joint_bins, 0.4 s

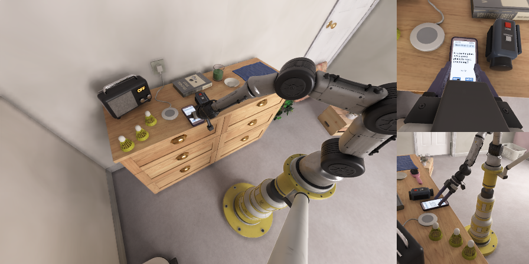R joints -29 12 66 61 -85 21 109, 542 202 27, 67 -3 -74, -5 -100 0, 56. Camera 63 462 598, 51 -31 -80, -52 -86 0

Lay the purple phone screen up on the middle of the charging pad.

124 120 134 132 127 130 132 179
